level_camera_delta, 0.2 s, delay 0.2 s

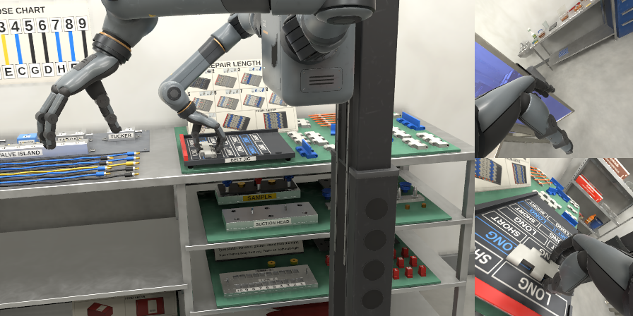R -114 541 1785, 1 100 0, 99 -1 15, 42, tips 17 17 124, 26 76 124, 6 76 124, -15 76 121. L -272 247 929, 0 100 0, 85 0 52, 96, tips 17 13 122, 29 -106 123, 6 -107 125, -18 -107 121. Base. Camera 598, -1 31 95, 100 3 0

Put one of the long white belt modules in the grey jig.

R503496503501502527500t500500500i500500500m500500500r500500500 L500500500 B500500500
